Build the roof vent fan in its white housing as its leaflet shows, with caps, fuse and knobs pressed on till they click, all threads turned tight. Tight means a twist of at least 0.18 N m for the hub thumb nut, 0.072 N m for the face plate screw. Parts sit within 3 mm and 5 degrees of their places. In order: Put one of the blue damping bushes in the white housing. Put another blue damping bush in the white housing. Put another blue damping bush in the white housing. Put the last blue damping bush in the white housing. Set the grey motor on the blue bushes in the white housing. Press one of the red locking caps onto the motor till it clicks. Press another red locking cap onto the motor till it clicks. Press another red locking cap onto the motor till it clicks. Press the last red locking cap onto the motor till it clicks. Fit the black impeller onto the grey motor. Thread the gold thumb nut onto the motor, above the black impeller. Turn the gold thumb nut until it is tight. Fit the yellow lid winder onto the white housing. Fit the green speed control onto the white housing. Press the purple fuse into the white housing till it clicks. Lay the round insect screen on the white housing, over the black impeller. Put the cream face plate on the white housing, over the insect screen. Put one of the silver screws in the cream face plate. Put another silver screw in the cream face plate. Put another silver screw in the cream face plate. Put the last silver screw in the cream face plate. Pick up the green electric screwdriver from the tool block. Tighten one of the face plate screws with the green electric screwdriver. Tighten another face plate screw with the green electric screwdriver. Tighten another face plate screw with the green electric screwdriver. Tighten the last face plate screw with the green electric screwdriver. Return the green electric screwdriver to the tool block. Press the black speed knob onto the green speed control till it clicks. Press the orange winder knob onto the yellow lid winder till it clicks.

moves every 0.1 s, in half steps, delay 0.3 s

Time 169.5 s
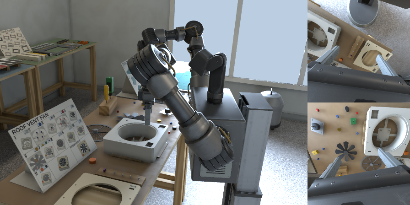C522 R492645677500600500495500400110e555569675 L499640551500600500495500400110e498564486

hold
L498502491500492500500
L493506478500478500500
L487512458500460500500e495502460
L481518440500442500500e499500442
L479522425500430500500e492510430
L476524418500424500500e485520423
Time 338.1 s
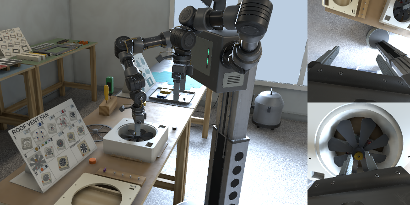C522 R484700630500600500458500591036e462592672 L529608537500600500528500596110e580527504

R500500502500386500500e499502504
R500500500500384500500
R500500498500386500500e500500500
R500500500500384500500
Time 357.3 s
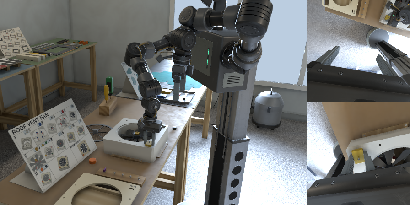C522 R501697596500600500405500532029e479596642 L529608537500600500528500596110e580527504

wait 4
R500500500500500500513
hold
hold
hold
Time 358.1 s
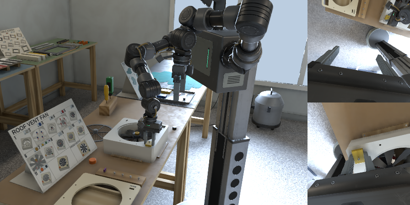C522 R501697596500600501405500532029e479596642 L529608537500600500528500596110e580527504

hold
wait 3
R501494502
R502476509
R506464520500500500514
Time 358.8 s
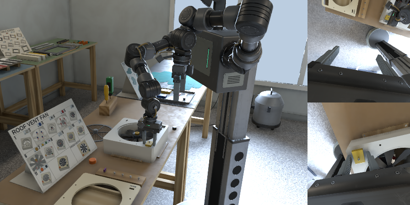C522 R501697595500600501405500532042e479596642 L529608537500600500528500596110e580527504

R513468540500498500500
R520478564500496500500
R526484590500494498500
R530490610500494498500
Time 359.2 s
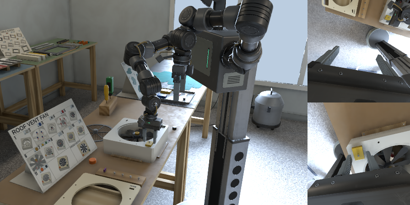C522 R502692598500600500405500532046e476592645 L529608537500600500528500596110e580527504

R531494620500494500500e466496556
R535498623500494500500
R532500625502494500500
R530504624502494499500
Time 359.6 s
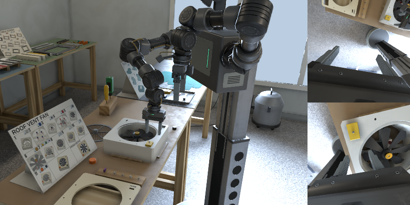C522 R508689617500600500404500528056e469591656 L529608537500600500528500596110e580527504

R524506625
R520514626500496498500
R512528622500494500500
R512544614500494500500
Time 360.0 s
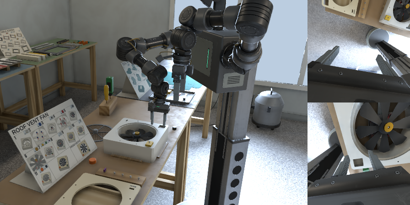C522 R514689642500600500403500524056e464594668 L529608537500600500528500596110e581527504

R519558603502494500500e498574586
R524558584502494500500
R521548558500494500500
R515530534500496500500e511546558
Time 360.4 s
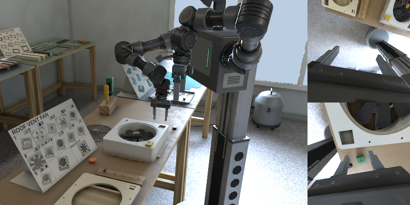C522 R517696667500600500402500520056e462606685 L529608537500600500528500596110e581527504

R506514518e507526532
hold
hold
hold
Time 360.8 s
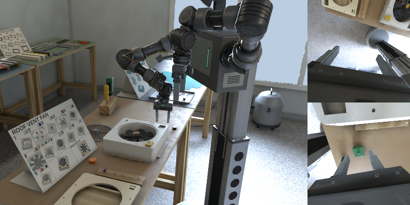C522 R521705678500600500401500517056e464616697 L529608537500600500528500596110e580527504

hold
R502514500500498500500
R502530500500496500500e514532536
R501538502500494500500e521544552
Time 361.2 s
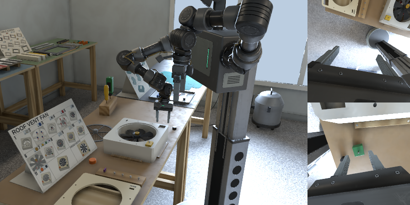C522 R521705678500600500401500517056e464616697 L529608537500600500528500596110e580527504

R501536502e520540548
R501532502e515528532
R500524500
hold
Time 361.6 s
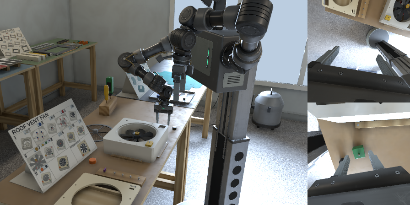C522 R521711678500600500401500514056e468624705 L529608537500600500528500596110e580527504

R500504500
hold
R500500500500500500460
R500500500500500500460
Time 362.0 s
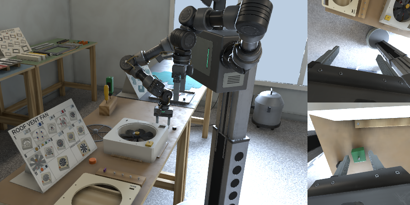C522 R521715678500600500401500514056e469626707 L529608537500600500528500596110e580527504

R500500500500500500460
R500500500500500500460
R500500500500500500464
hold
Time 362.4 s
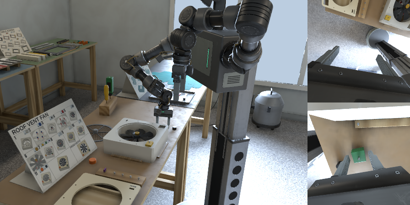C522 R521715678500600500401500514041e469626707 L529608537500600500528500596110e580527504

hold
hold
R500480500
R497460497
R482436488500504500500
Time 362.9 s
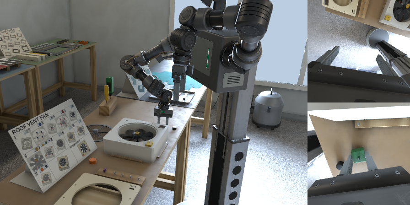C522 R521715678500600500401500514035e469626708 L529608537500600500528500596110e580527504

R469422476500506500500
R458414459500508500500
R456416444500508500500
R470426427500508500500e481402415
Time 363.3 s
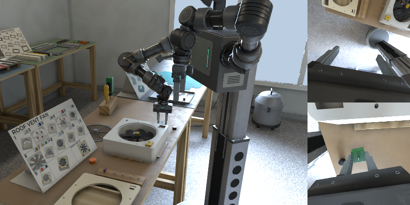C522 R518703676500600499401500516035e464616701 L529608537500600500528500596110e580527504

R491440416502508500500e492402383
R517458411502510500500e512426369
R533476413500514500500e525460383
R536496433498514500500e529492412
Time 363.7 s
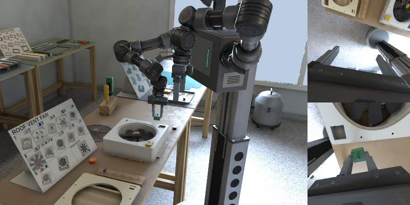C522 R512688662500600500402500522035e460597684 L529608537500600500528500596110e580527504

R527510457498512500500e521510447
R513522478
R504528493
R502520500500500500500
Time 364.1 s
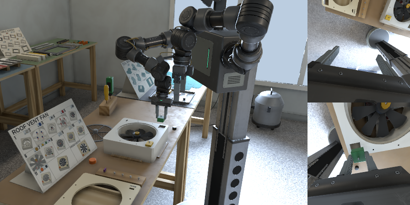C522 R518686648500600500405500531035e465592665 L529608536500600500528500596110e580527504

hold
hold
R500500500
hold
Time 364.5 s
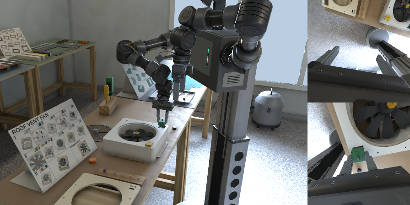C522 R519690647500600499405500532035e466596664 L529608537500600500528500596110e580527504

hold
R500502502
R500506502
R502510500
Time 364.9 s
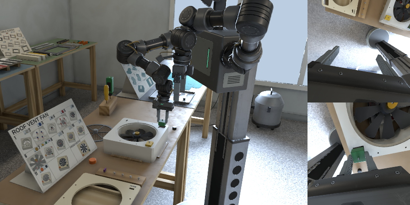C522 R519690647500600500405500532035e466596665 L529608537500600500528500596110e580527504

R500512500
R500512500
R500510502
R500510502
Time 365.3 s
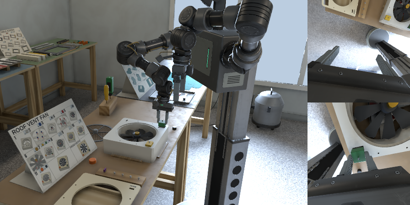C522 R519692647500600500405500532035e466598665 L529608537500600500528500596110e580527504

R500512500
R502512499
R500510500
R500510500
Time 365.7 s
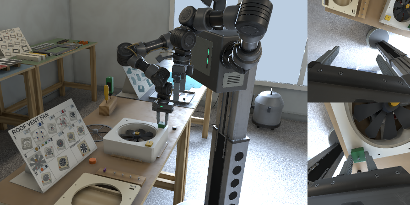C522 R518694647500600500405500532035e466600666 L529608537500600500528500596110e580527504

R500512500
R502510500
hold
R500500500
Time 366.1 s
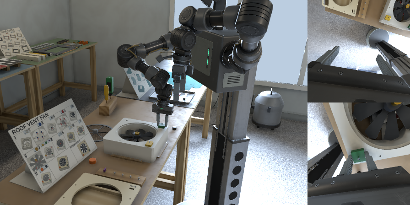C522 R519697647500600500405500532035e466603667 L529608537500600500528500596110e580527504

hold
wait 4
R500500500500500500513
hold
hold
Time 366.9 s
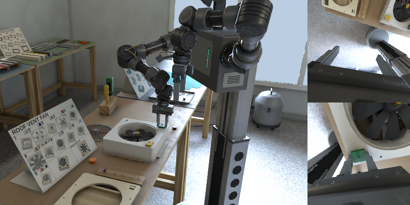C522 R519697647500600500405500532035e466603667 L529608537500600500528500596110e580527504

hold
R500496500 L502502499500498500500
R498480501 L509518490500488500500
R493458503500502500500 L515538479500474500460
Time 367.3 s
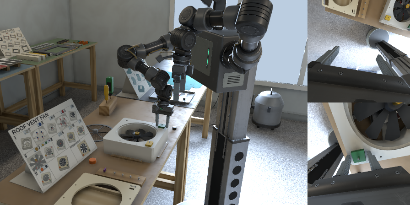C522 R519697647500600500405500532048e466603667 L529608537500600500528500596110e580527504

R475436509 L525564463500456500460
R453420516500504500500 L535584449500440500460
R435412524500508500500 L542598442500432500460e535572457
R427410530500508498500 L543602440500428500460e543576459
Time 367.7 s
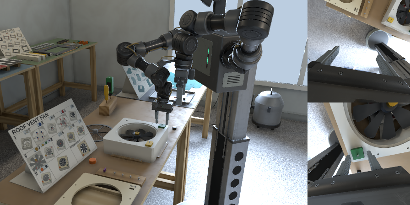C522 R516689648500600499405500532048e464595668 L532615533500600500510500599098e582533500

R422406535500508500500 L545604441500424500460e546580461
R423406539502508500500 L545604441500422500468e549582466
R429406541502508500500 L545604441498422501500e549576475
R435404542500510498500 L545604439498422501500e554584478
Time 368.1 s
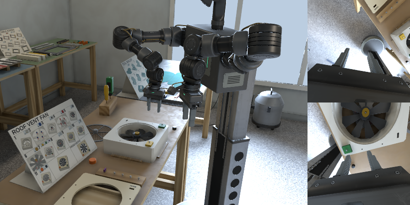C522 R502671653500600499407500538048e458574686 L540636520501600501460500592040e590549491

R440402547500510500500 L546604437498420501500e557592483
R443402552502508500500 L546602437500420500500e558590489
R446400555502508500500 L545604439500420500500e555580494
R450398556502508500500e553422599 L545604439498420501500e549568499
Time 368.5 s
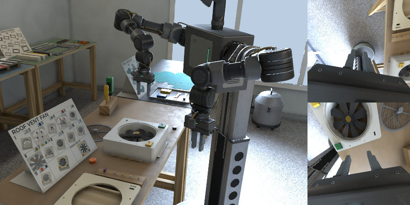C522 R488651662500600499410500543048e461555710 L549658508500600500417500556022e601566486

R454398557500508500500e563422591 L546604437498420501500e540558503
R458398558502506499500e563434581 L544602436498420501500e528544502
R461402554502506499500e565438565 L543600440498424501500
R464410549e560446549 L537590447500430502500
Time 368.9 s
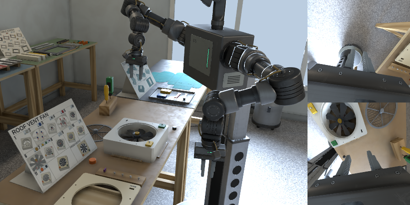C522 R477630674500600499412500548048e472540732 L559680495501600501400501502022e611581486

R470428538e550454532 L528570457500446502500
R481452526502502500500e537464517 L517550469500464502500e500522502
R489476514e521476505 L506526485500482502500
L501508494
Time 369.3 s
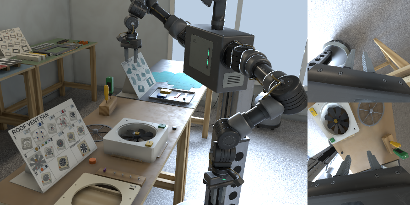C522 R471611684500600499414501550048e484529743 L567698485501600500411501455022e612587486

L498498500
L498498501500500500500
R500500502
L500500500
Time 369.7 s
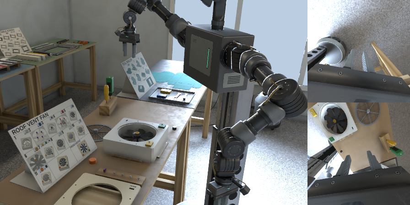C522 R469608685500600500414500551048e487526744 L568701482500600500415500448022e612588487

B500500498
B500500490
B500500479
L498498501 B500500468
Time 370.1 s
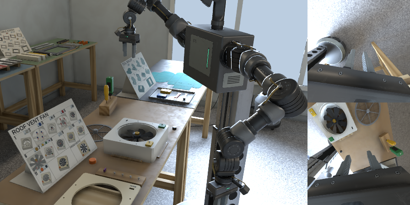C522 R469608686500600500414500551048e487526744 L568701483500600500415500448022e612588487

R499502504 L495498503 B500500458
B500500450
R501500504 B499500442
B499500434
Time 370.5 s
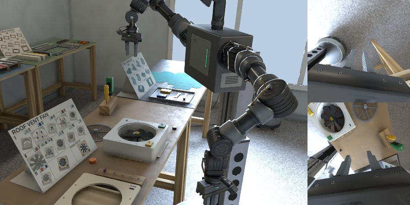C522 R473608696500600500419500559048e496526753 L553701485500600500410500455022e597589485

B500500429
L500498502 B500500424
B499500423
R500500502500502500500 L498500501 B499500420
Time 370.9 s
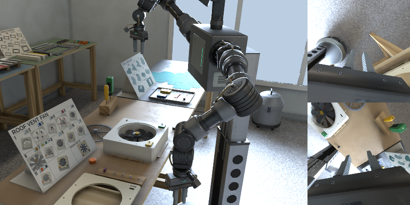C522 R486608719500600500432500573048e519526770 L523701496500600500404500474022e566589488

B500500421
B500500423
B499500426
B499500432
